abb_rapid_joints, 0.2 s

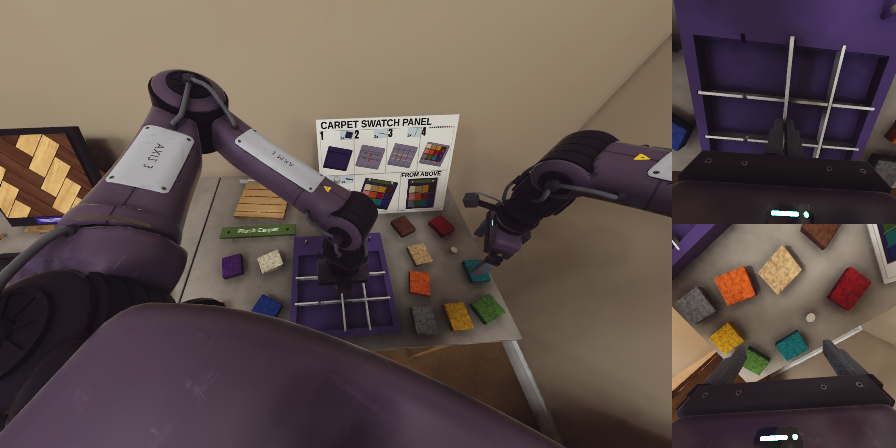R joints 115 37 -127 100 -66 16 -118, 500 -202 944, 0 0 -100, 100 -4 0, 110. L joints 97 27 -116 126 -69 -10 32, 320 92 866, 2 2 -100, 44 -90 -1, 3. Torso joints 735. Base. Head 22 55. Camera 123 27 1436, 54 22 -82, 37 -93 0
T_ROB_R: MoveAbsJ [115.4,36.7,-126.8,99.8,-65.7,16.0,-117.7], vmax, fine, tool0;
T_ROB_R: g_MoveTo 110.0;
T_ROB_L: MoveAbsJ [96.6,27.5,-115.8,126.0,-69.4,-9.5,32.0], vmax, fine, tool0;
T_ROB_L: g_MoveTo 3.3;
Set_torso [735.1];
Set_base [0.0,0.0,0.0];
Set_head [21.8,54.5];

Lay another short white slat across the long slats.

T_ROB_R: MoveAbsJ [115.4,36.7,-126.8,99.7,-65.7,16.1,-117.8], vmax, fine, tool0;
T_ROB_L: MoveAbsJ [96.2,27.6,-116.0,125.2,-68.3,-9.0,29.3], vmax, fine, tool0;
T_ROB_L: g_MoveTo 0.2;
Set_base [0.0,-0.1,0.0];
